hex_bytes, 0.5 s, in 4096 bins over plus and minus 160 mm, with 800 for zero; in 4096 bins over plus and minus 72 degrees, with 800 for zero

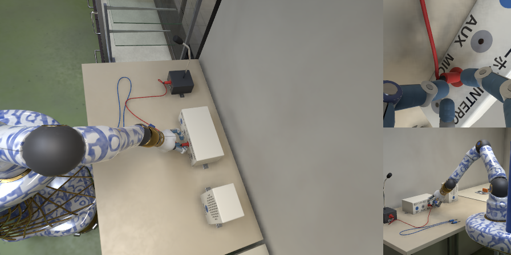R 164 844 344, 68 70 21, 67 -71 19, 21, tips 0 -6 139, 22 12 147, -22 12 147. Base. Camera 903, 22 87 44, 97 -25 0

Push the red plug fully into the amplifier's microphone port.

7FB7A0789800800800C6880071F8658008008008008008007FC801800
